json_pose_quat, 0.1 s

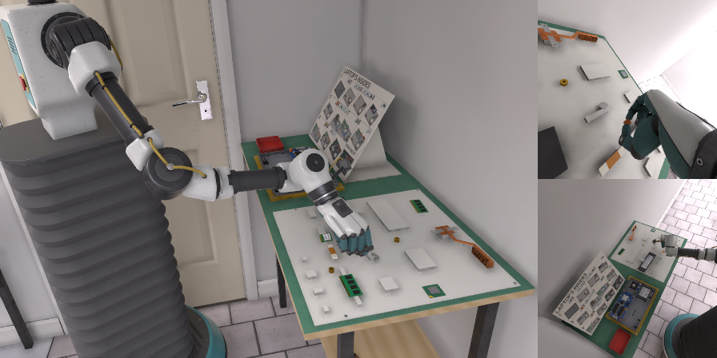R 375 -641 30, 1 -7 -100, 9 -99 7, 1, tips 18 34 106, 18 58 108, 6 43 68, -10 41 61, -21 40 55. Base. Camera -204 -1194 642, 49 74 -46, 81 -58 -7
{"arm": {"position": [0.375, -0.641, 0.030], "rotation": [0.034, 0.998, 0.043, 0.003], "gripper": 0.001, "thumb": [0.018, 0.034, 0.106], "index": [0.018, 0.058, 0.108], "middle": [0.006, 0.043, 0.068], "ring": [-0.010, 0.041, 0.061], "little": [-0.021, 0.040, 0.055]}, "base": [0.000, 0.000, 0.000]}

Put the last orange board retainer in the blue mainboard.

{"arm": {"position": [0.394, -0.599, 0.047], "rotation": [0.028, 0.999, 0.038, 0.002], "gripper": 0.000, "thumb": [0.018, 0.036, 0.105], "index": [0.019, 0.055, 0.107], "middle": [0.006, 0.043, 0.069], "ring": [-0.010, 0.040, 0.062]}}
